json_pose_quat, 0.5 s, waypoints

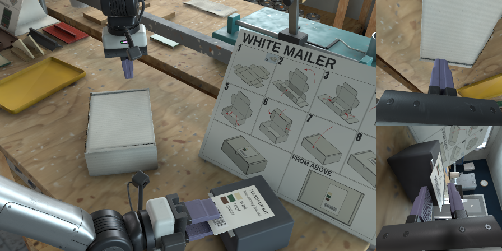R 636 -326 78, 88 46 -10, 9 5 99, 30. L 415 20 153, 0 0 -100, -96 -28 0, 0. Base. Camera 660 -738 604, -11 78 -62, 99 13 0
{"right": {"position": [0.636, -0.326, 0.078], "rotation": [0.348, 0.385, 0.635, 0.572], "gripper": 0.030}, "left": {"position": [0.415, 0.020, 0.153], "rotation": [0.002, -0.799, 0.601, 0.001], "gripper": 0.000}, "base": [0.000, 0.000, 0.000]}

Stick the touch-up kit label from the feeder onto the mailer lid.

{"right": {"position": [0.636, -0.327, 0.078], "rotation": [0.348, 0.386, 0.635, 0.571], "gripper": 0.000}, "left": {"position": [0.414, 0.020, 0.153]}}
